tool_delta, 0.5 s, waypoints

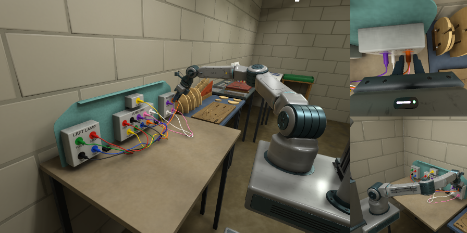R 18 357 1189, -42 87 25, 51 0 86, 23. Base. Camera 492, 2 37 93, 100 -4 0

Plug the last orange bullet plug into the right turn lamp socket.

R460497436
